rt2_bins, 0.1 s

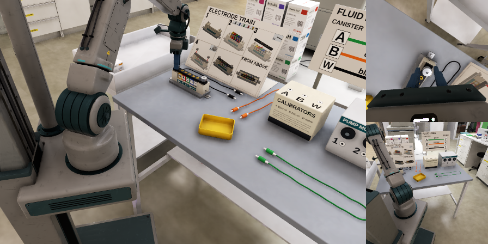R 413 454 85, 0 1 -100, 37 93 0, 34. Base. Camera 162 -617 637, 20 75 -62, 97 -23 4

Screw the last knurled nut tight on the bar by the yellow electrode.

0 128 128 128 128 128 168 175 128 128 128
